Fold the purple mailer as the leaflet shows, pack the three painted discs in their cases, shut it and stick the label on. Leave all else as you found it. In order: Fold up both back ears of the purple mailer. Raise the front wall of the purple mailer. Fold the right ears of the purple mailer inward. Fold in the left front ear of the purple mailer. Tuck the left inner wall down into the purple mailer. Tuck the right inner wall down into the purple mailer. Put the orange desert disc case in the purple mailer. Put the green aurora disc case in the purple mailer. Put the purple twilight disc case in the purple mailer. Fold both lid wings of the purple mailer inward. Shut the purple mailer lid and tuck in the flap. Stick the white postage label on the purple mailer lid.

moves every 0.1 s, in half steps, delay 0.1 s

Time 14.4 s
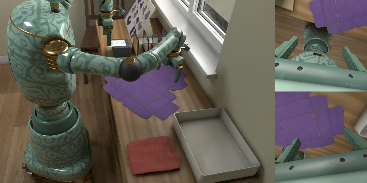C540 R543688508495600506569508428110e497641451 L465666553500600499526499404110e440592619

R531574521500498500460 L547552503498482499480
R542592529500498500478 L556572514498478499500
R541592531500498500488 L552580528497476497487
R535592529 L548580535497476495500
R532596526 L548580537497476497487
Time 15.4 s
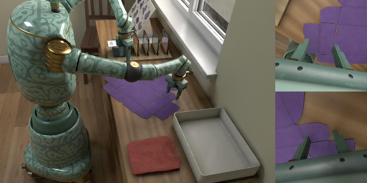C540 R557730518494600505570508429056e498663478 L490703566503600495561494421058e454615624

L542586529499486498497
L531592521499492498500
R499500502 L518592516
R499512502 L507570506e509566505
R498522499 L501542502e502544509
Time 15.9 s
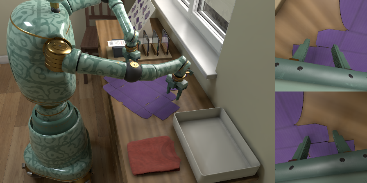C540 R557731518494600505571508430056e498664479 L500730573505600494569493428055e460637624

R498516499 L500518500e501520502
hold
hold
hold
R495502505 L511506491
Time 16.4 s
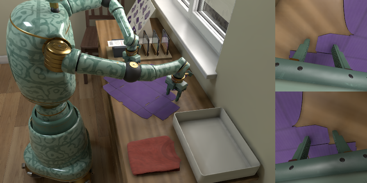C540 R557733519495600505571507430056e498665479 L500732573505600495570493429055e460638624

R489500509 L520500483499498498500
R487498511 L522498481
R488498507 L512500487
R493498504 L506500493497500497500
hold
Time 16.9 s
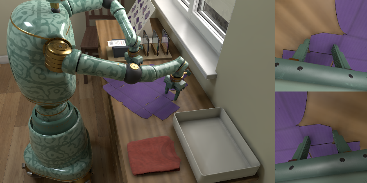C540 R555733520495600505570507429056e498665477 L503732571505600496570494429056e462639621

hold
R496492505 L503492497
R496484505 L504482495
R494474507 L504474493
R491470508 L505468491
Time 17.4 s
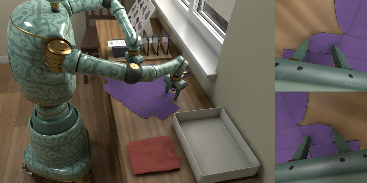C540 R555731520495600504570507429057e498664476 L504731570505600495570493429056e462638622

R488466513503500503500 L509464490497500497500
R485462516507500506500e504478493 L512462487493500494500
R481462522512498510500 L518460482491500489500
R478464525515498513500 L521460477487500486500
R476468526516500515500 L524466474484500485500
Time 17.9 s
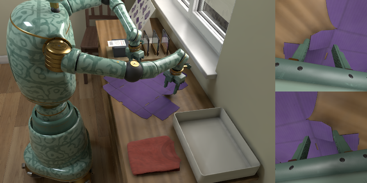C540 R552722522492599508570511430057e499659473 L506721568508599492570488429056e460633623

R475472530518500518500 L527470472480500484500
R472478532521498521500 L527476470478500481500
R472484532523498521500 L530484469479500479500
R472492532521500521500 L530492469479500479500
R472500532520500518494 L530502469478500481494
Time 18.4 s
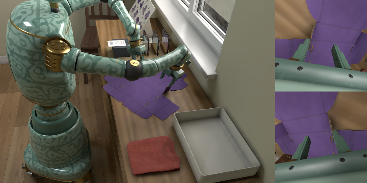C540 R545713529477594523567533433056e499658474 L512712562524594476566467433056e458632627

R473514530515500515500 L527518470485500487500
R476528526508500509494 L524534474493500494494
R482538520 L521542479497500497494
R484534514502500501494 L515532484497500497494
R487538511 L507536490499500498494e509522482
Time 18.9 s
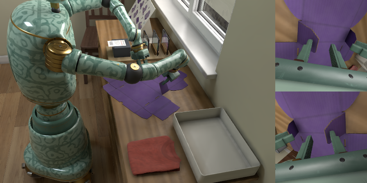C540 R539718536467589532562546437043e499663474 L520717554532589467563454437043e460640625

R492542506502500501494 L504542493501500498494
R497542503 L503540497501500498494
R498534501 L501534498
R498518499 L500520500500500500500
hold
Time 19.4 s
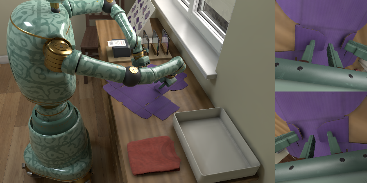C540 R537728538467588533562547438031e497669477 L521728553533588467562453437031e462646622

hold
R501500498498500499500 L498502501501500502500
R504478493490500493500 L494480507508500509500
R512456487482500484495 L487458515516500515495
R522456475477500479500 L476456524523498521500
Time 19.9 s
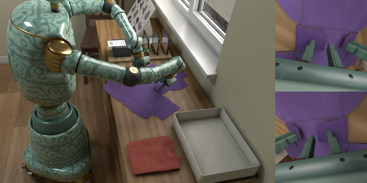C540 R537727538469590531563544436031e497668476 L521727553530590469563456436031e462645621

R529474465476500476494 L465472534526500524494
R530490469476500476500 L468488532524500524500
R524498476477500479494e504478499 L476498526524500524494
R521502479477500479500 L477500523524500524500
R518502480479500479500 L480500519521500521500
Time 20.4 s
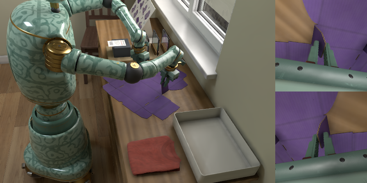C540 R544721530490599510570514430014e499660473 L514721561510599490570485430014e464636616

R510500488487498486500 L487500511513500512500
L495500505
hold
R500500500500502500495 L500498500500500500495
hold
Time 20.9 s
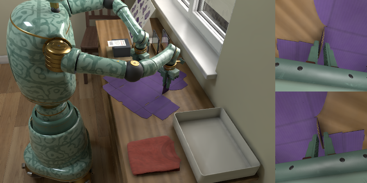C540 R547721528500600500571500430014e499658472 L511721563500600500570500429014e465635611

R498500499500500500497 L498500499500500500497
hold
R499498498500500500497 L498500501502500501497
R501498498
R501498498498500499500
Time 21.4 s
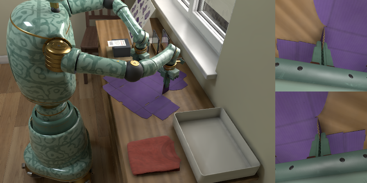C540 R547721528500600501571501429002e499659472 L511721563500600500570499429002e465635611

R501498498498500499504 L498500501500500500504
hold
hold
hold
hold
R493500475498512499500 L507500496501512502500
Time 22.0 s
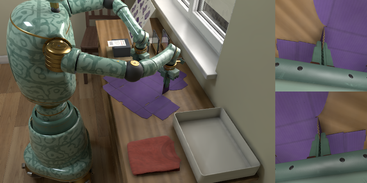C540 R547721528500600501571501430002e499659473 L511721563501600499570499429002e465635611

R484500456498526499500 L515500490501524502500
R480498446498530499500 L519500485502528501500
R478498448498530499500 L520500483502528501500
R475498449498530499500 L518500482502528501500
R473498449498528499500 L516500480502528501500
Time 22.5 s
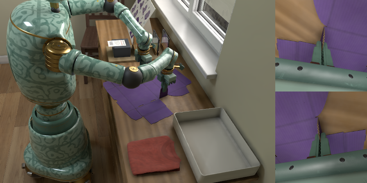C540 R542721517500600501553501415002e498658460 L516721559500600499552500415002e466639607

R473498449498530499500 L517500478502528501500
R471498450496530499500 L517500476502530501500
R468498451496530499500 L518500474502530501500
R470498454498528501500 L515500475502528501500
R478498469498520501500 L509500484502518501500
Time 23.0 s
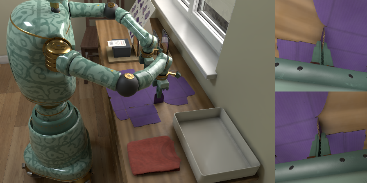C540 R534721504500600501528501404002e494656445 L521721552500600499527499404002e468645599

R488500482498510499520 L502500492502510501520
R493500490 L498500499
R488498497 L488498497
R466498496500494500500 L460498487501504498500
R443498494501488498500 L434498477501510498500e499470525
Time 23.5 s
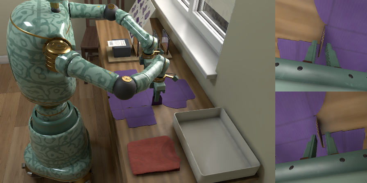C540 R530721501500600501522500402022e492655440 L520721550500600500520500402022e468646596

R450498494503478497500 L434498475502520499500e498472514
R470500498505470495500 L448498479504530499505
R481502501507466496500 L458500480504536499500
R480502503507464496500 L459500478504536499506
R481500507507464496500 L459500476503536497500
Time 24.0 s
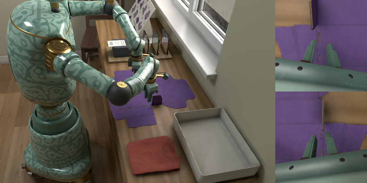C540 R520722500503600506546504411022e487656432 L505721544502600503495503400032e467640600

R483500510507464496503 L459500476503536497504
R484502512507464496500 L461500476505536497500
R485504515507466496506 L462500474505536497504
R487504517507466496500 L460500474504536499500
R489504518507464496508 L459500476505536497505
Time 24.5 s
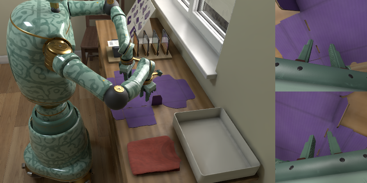C540 R516722503504599514573507432031e484658429 L494721537507600505461508408040e468639598

R490504520508464494500 L461500476505534497500
R488504519508466494507 L462500474505536497504
R486504519507466496500 L460500474505536497500
R489504518507466496507 L460500474502534499500
R489506518507466496500 L462500474502536499500
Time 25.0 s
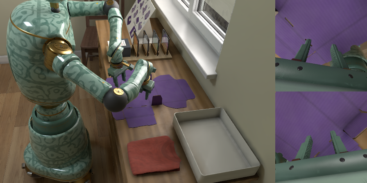C540 R513724508502597522592507461053e484661429 L483722530512599507433513427049e468639593

R489508516508464494507 L462502474505536497500
R492512512508464494500 L462504474505536497500
R493514509507466496504 L462510474505536497500
R494516507507466496500 L467520478505536497500
R496518505508464494500 L473530484505534497500
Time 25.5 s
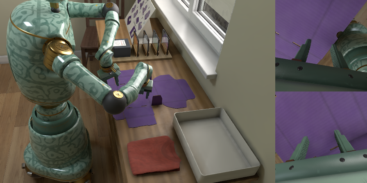C540 R510727512497596529600504495064e483665429 L473724522517598506412518455049e468640586

R497518503508464494500e498506499 L482538489503534497500
R498516501505468495500 L491540493502534499500e500544500
R498516499503480497500 L496526499502520499500e500536506
R498516499 L498508499501506498500e499514502
L498500499
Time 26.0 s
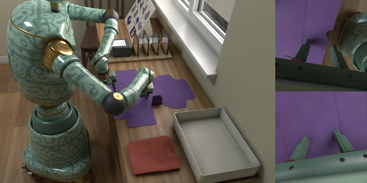C540 R510732512493594533598500521064e482667429 L470732520520598504404521480049e468649584

hold
hold
hold
R498512499 L509496505500498500500
R498516499 L519494507499496502500
L519496507
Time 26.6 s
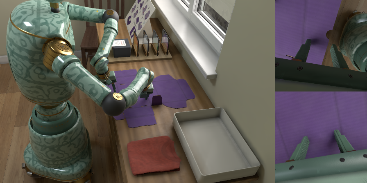C540 R510732512493594533598499521064e482667429 L470732521521598504404521480049e468649584

L513498504
L510490503
L510482503
L512474501
L516470502
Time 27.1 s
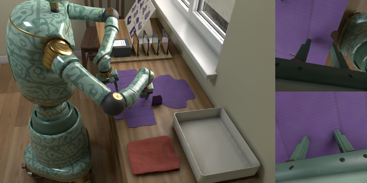C540 R510732512493594533598499521064e482667429 L472730522519598504404519478050e468648586

L522464504
L524464505
L531468507
L538474507
L541478508502500499500
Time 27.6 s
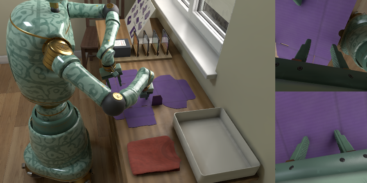C540 R510732512493594533598499521063e482667429 L479720523520598504404520478049e468641590

L545482511
L546494513
L545506517
L543514518
L532518518499500502494
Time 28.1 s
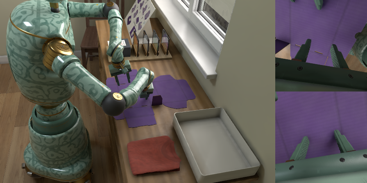C540 R510732512493594533598499521063e482667429 L490718526520598505405521479049e468642592

L497510512498500508500
L462502504496500513494
L442518498496500520500
L440540497495498524494
L457544496496498520500
